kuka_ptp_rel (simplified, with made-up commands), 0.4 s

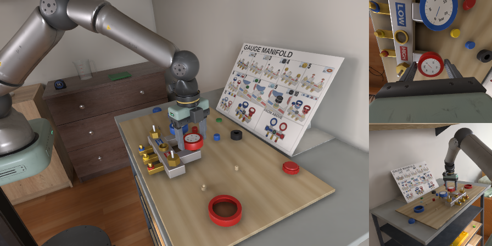R joints 19 49 -21 76 19 58 -144, 573 -327 74, 0 0 -100, 98 19 0, 72. Torso joints 505. Camera 349 -864 439, 32 83 -46, 91 -41 -11

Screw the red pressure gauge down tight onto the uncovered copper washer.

PTP_REL {A1 1.45, A2 -0.34, A3 2.48, A4 -0.08, A5 -2.30, A6 -0.33, A7 -9.02}
GRIP(55.8)
